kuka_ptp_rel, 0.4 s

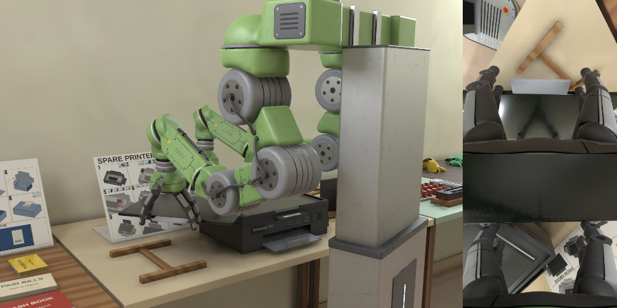R joints 1 9 59 46 120 157 90, 558 -176 152, -5 13 -99, 92 40 0, 126, tips 19 -73 147, 18 75 147, -18 74 147, -18 -74 147. L joints -13 -35 88 62 62 -143 -85, 442 89 153, 6 -12 -99, 92 40 1, 126, tips 19 74 147, 18 -74 146, -18 -75 146, -18 73 147. Torso joints 705. Base. Camera -509 1009 567, 62 -77 -17, -78 -63 0

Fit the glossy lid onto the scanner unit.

R: PTP_REL {A1 1.67, A2 5.84, A3 2.52, A4 -15.69, A5 9.18, A6 -12.71, A7 -8.65}
R: SET_index({index_x 0.0, index_y -1.3, index_z 0.6})
L: PTP_REL {A1 -14.36, A2 -4.26, A3 -4.67, A4 10.49, A5 -5.55, A6 1.83, A7 27.87}
L: GRIP(125.9)
L: SET_middle({middle_x 0.0, middle_y 0.9, middle_z -0.3})
L: SET_ring({ring_x 0.0, ring_y 0.9, ring_z 0.5})
SET_torso({t1 7.8})
